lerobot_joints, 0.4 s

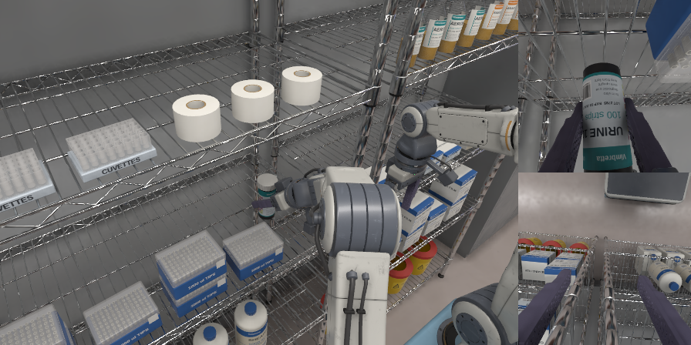R joints 14 -6 119 0 68 -14, 554 -254 123, 0 0 -100, 0 100 0, 80. L joints -39 29 101 -76 33 105, 808 -71 68, 77 7 -64, -10 100 0, 42. Torso joints 679. Camera 238 357 711, 64 -46 -61, -58 -81 1
{"right_j1.pos": 14.1, "right_j2.pos": -6.3, "right_j3.pos": 118.8, "right_j4.pos": 0.0, "right_j5.pos": 67.5, "right_j6.pos": -14.1, "right_grip.pos": 100, "left_j1.pos": -38.6, "left_j2.pos": 29.3, "left_j3.pos": 100.7, "left_j4.pos": -76.0, "left_j5.pos": 33.4, "left_j6.pos": 105.4, "left_grip.pos": 53, "t1.pos": 679.3}

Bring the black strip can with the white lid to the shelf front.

{"right_j1.pos": 14.1, "right_j2.pos": -6.3, "right_j3.pos": 118.8, "right_j4.pos": 0.0, "right_j5.pos": 67.5, "right_j6.pos": -14.1, "right_grip.pos": 100, "left_j1.pos": -46.7, "left_j2.pos": 23.7, "left_j3.pos": 112.8, "left_j4.pos": -80.6, "left_j5.pos": 38.4, "left_j6.pos": 118.5, "left_grip.pos": 47, "t1.pos": 679.3}
